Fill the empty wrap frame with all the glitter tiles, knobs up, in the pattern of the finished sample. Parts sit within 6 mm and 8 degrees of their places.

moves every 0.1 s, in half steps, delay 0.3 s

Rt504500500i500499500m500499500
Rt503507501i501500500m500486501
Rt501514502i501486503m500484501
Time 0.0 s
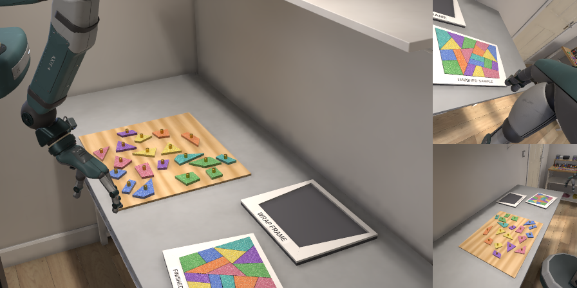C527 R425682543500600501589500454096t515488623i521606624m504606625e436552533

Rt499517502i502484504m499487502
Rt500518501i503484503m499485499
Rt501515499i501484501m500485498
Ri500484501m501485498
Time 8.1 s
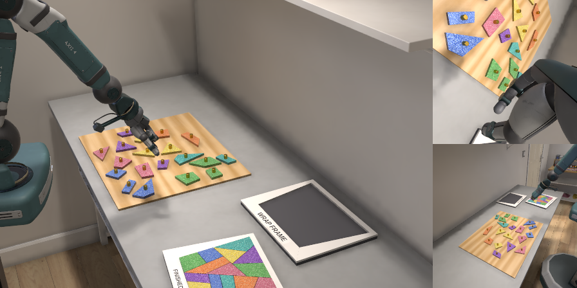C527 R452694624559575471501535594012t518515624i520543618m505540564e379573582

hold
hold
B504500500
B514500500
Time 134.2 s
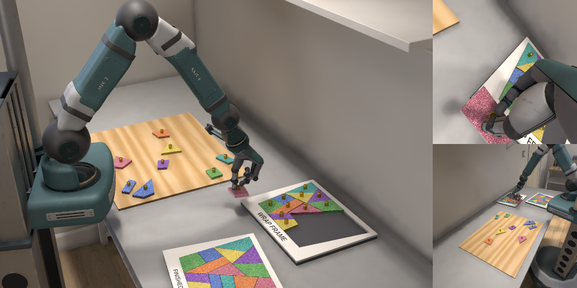C527 R515722615479596481586527544005t520519626i520540614m505540564e453592592

R602502421488490498500
R596502427490490498500
R582504434491490497500
R555516454493492497500
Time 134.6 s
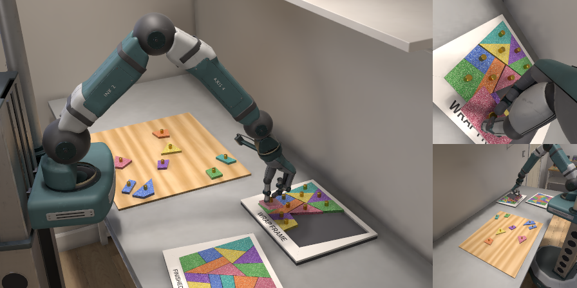C527 R537722598482594472584529547005t520519626i520540614m505540564e463600586

R534530472
R516532487498498499500
R504524495
R498512499
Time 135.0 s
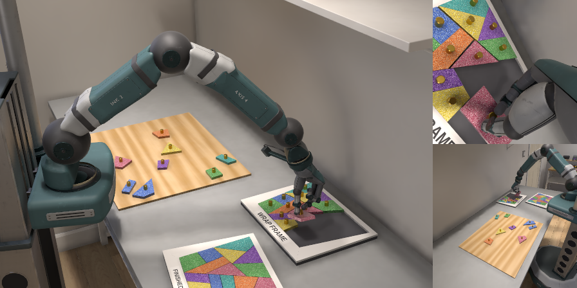C527 R554723585485593465581532550005t520520626i520540614m505540564e472609581

R500504500
hold
R500500500
Ri500499499
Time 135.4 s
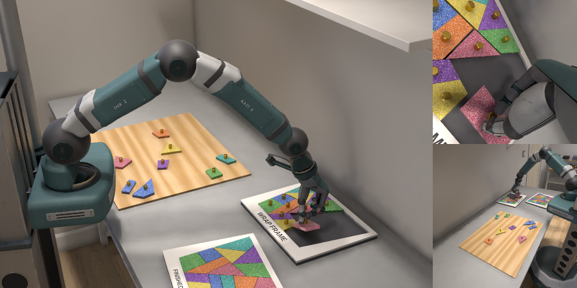C527 R555728583485592465580532551005t520520626i520540614m505540564e475613580

R503504503498496499500
R504508506499492497500
R504512506
R502512501500498500500i500497498
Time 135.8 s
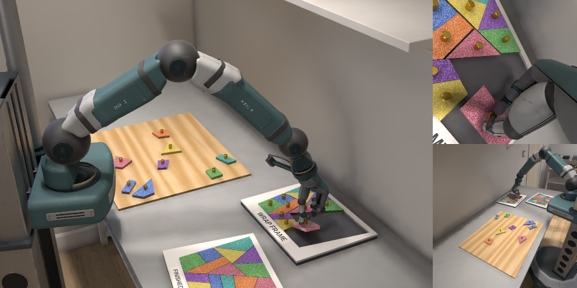C527 R556729583486592465580532551006t520520626i520540614m505540564e475613580

R501512496500500500500
R503510493
R503510493500502500500
R505508493
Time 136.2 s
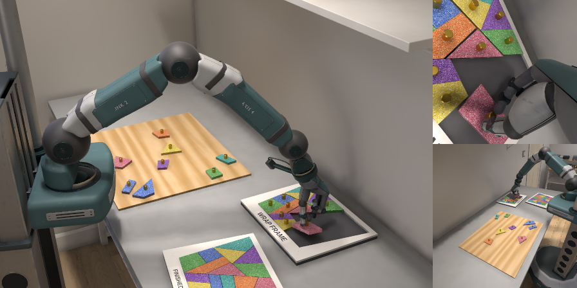C527 R556731584488592463579532553006t520520626i520541614m505540564e476615581

R502510494
R502510494
R502510494
R502508494500502500500
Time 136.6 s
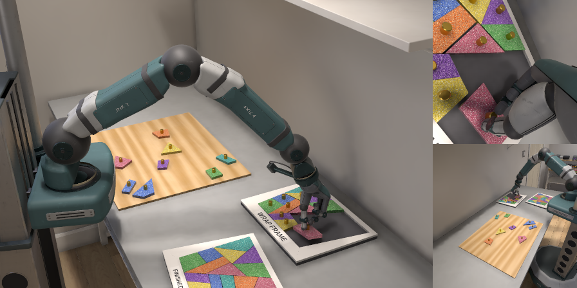C527 R557733583487592463579532552005t520520626i520541614m505540564e477616580

R501504496
hold
hold
R493498497
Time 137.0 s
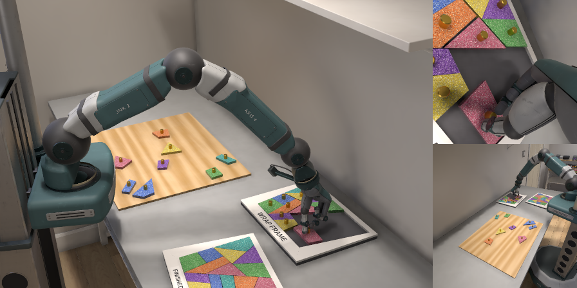C527 R557735581487592463579532552005t521520626i520540613m505540564e478618579

R483496494
R478496492500502500500
R478498492
R479500492
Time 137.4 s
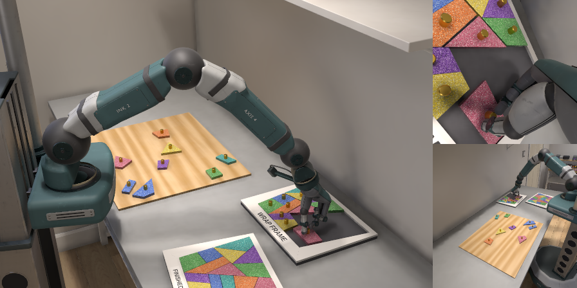C527 R557735581487592463580532552005t521520626i520540614m505540564e478617579

R481500493500502500500
R487502495
R493502497
R497502497
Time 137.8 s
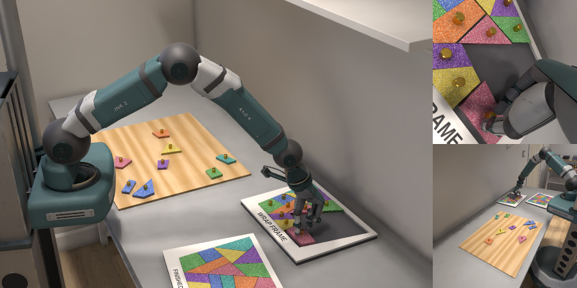C527 R552735579487592464580531551005t521520626i520540614m505540564e475614578

hold
hold
Ri500498499
hold
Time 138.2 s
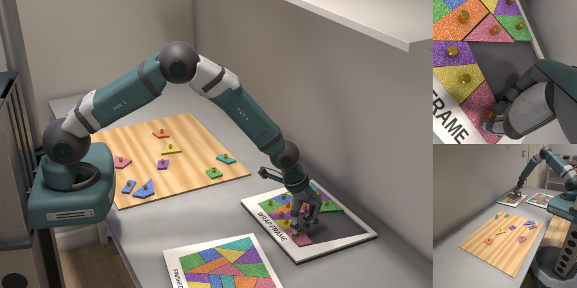C527 R551735579487592464581531550005t521520626i520540614m505540564e475613578

hold
Rt498496500i500500501
hold
Rt498496500
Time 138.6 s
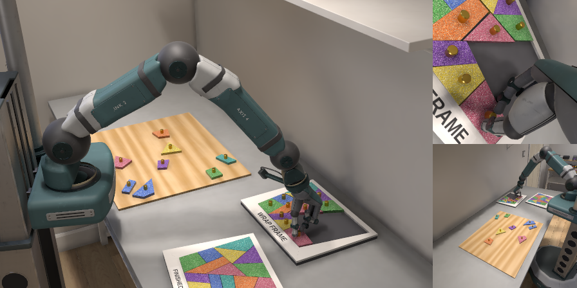C527 R551735579487592464581531550006t521520626i521541614m505540564e475613578

R500502500t500496500i500501501
Ri500502502
hold
hold
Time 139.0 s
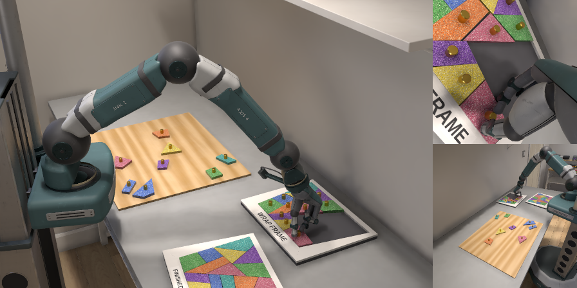C527 R551735579487592464581532550010t519516626i521541615m505540564e475613578

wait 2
R501500503i500499499
R503498503
R502488501
R499478502t499500500i500500501
R491470507500498500500
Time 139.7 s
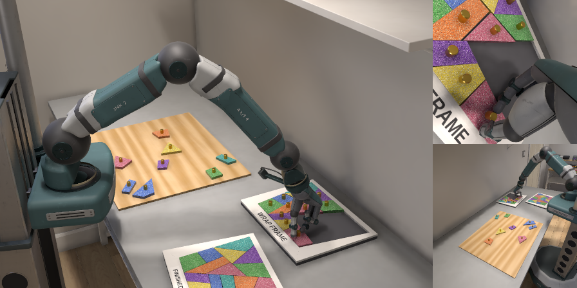C527 R551735579487592464580531550013t519513626i521543617m505540564e475614578

R478470519500496500500
R454480538500490500500
R432492558500486500500i500501500
R411498574500482500500t500500499
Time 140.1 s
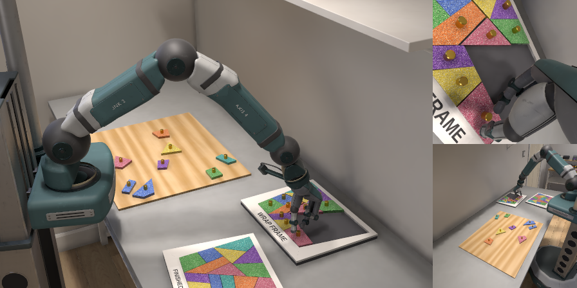C527 R550731580487592464580531551013t519514626i521543617m505540564e473611579

R401500583500478500500
R395500587500476500500
R394500589499474502500
R394500591499472502500t500501500
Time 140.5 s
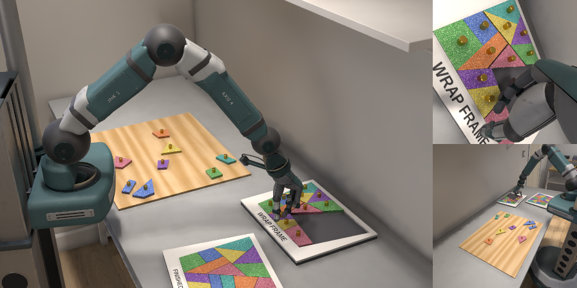C527 R535729593492592462574531559013t519514625i521543617m505540564e464601586

R394502591500470500500
R391502592500468500500
R391500592499466502500
R391500592499464502500
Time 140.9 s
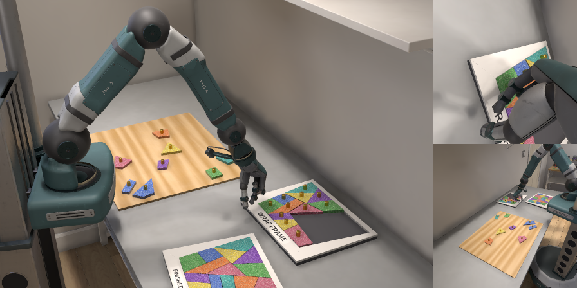C527 R516729608498592461563531571013t519514625i521543617m505540564e457595592

R391500594500464500500
R391500594500462500500
R387502592500460500500
R387502592500458500500
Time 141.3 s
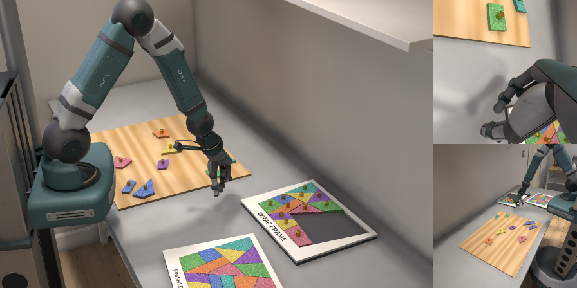C527 R494729626508592461544532584012t519515625i521544617m505540564e447591601

R387500592500458500500
R384500594500458500500
R383500591502458501500
R383500591502458501500
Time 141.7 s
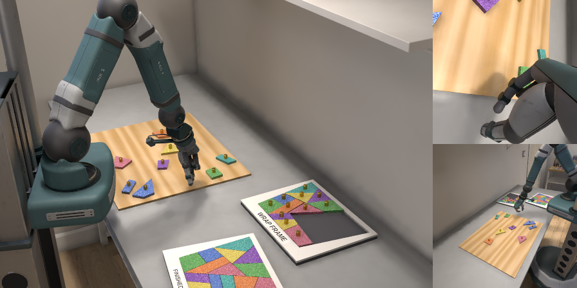C527 R472729644520592465518532593012t519515625i521544617m505540564e437589610

R384502589500460500500
R382502588500462500500
R382500588502462501500
R384500587502464501500
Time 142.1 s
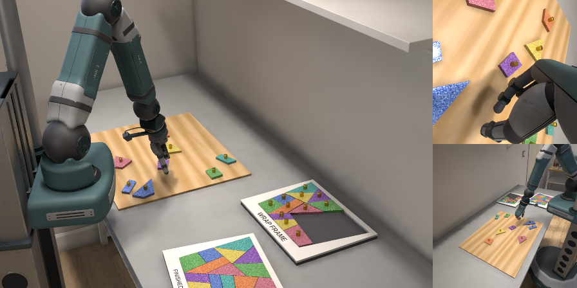C527 R450729662530591473490532594012t519515625i521544617m505540564e425589619

R388502582500468500500
R400504574502474501500
R418508559502478501500
R446514537500486500500
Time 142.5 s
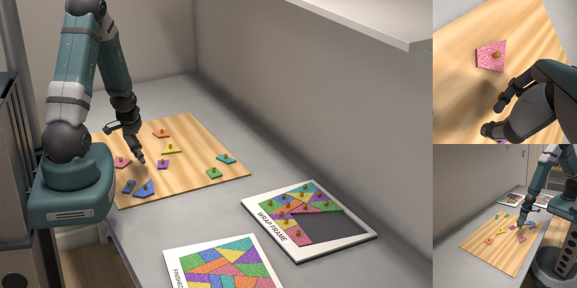C527 R428729679537591482465532588012t519515625i521544617m505540564e414592626

R469514520
R486510508502498501500
hold
R497500501
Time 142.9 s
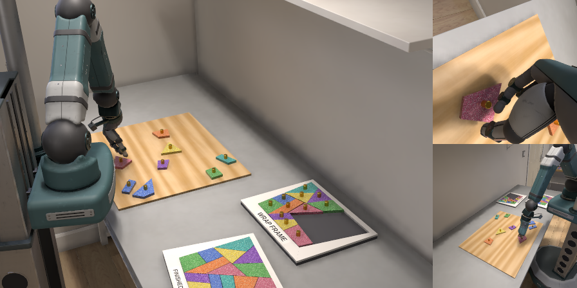C527 R412730692539591488451532581012t519515625i521544617m505540564e406596632

hold
hold
hold
R498504499
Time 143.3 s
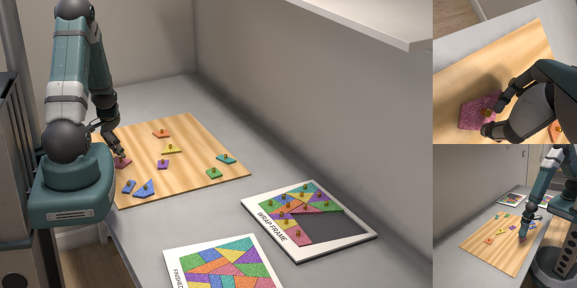C527 R410732693539591489450531581012t519515625i521544617m505540564e406597634

R496510500
R497516501
R500518500
R501516498
R500510500
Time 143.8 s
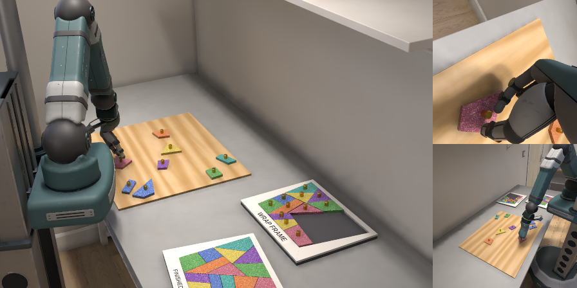C527 R410733693539591489450531581012t519515625i521544617m505540564e405598634

hold
hold
R501500498
hold
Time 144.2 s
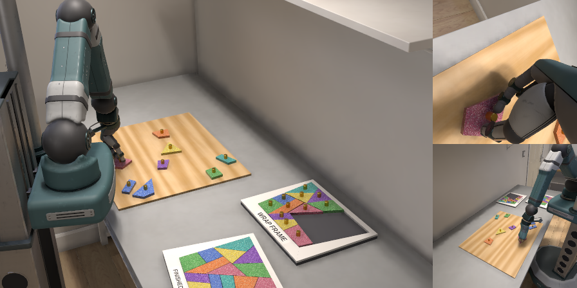C527 R410736693539591489450531581012t519515625i521544617m505540564e405600637

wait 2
Rt500506500i500497498
hold
Rt500506500
Rt500506500i499498498
Ri499497498
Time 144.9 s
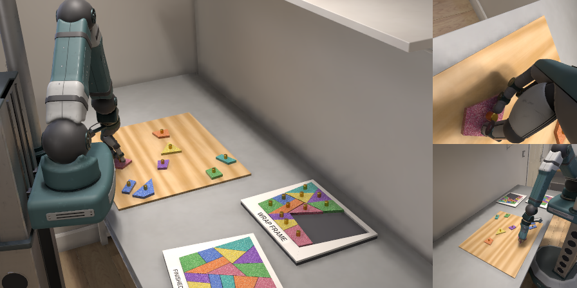C527 R410736693539591489450531581009t519517625i521542616m505540564e405600636

Rt501505500
Rt502504500i500496497
hold
Ri500496497
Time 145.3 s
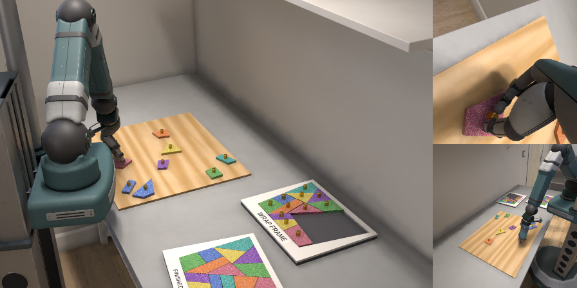C527 R410736693539591489450531581006t519520625i520541616m505540564e405600636

hold
hold
R506486496500502500500
R516470491499508502500
